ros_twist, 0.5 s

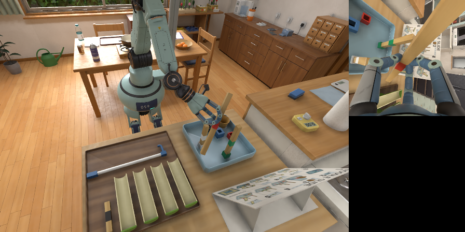R 535 194 261, 55 63 -54, 82 -29 50, 13, tips 0 -20 147, 6 10 142, -6 10 142. Base. Camera 938 -187 773, -65 29 -70, 37 93 5

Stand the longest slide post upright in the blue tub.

twist: {linear: {x: -0.104, y: 0.208, z: 0.030}, angular: {x: 0.57, y: 0.51, z: 0.54}}
gripper: {position: 0.000}
thumb: {thumb_x: 0.000, thumb_y: 0.000, thumb_z: 0.000}
index: {index_x: 0.000, index_y: 0.000, index_z: 0.000}
middle: {middle_x: 0.000, middle_y: 0.000, middle_z: 0.000}
cmd_vel: {linear: {x: 0.000, y: 0.000}, angular: {z: 0.000}}
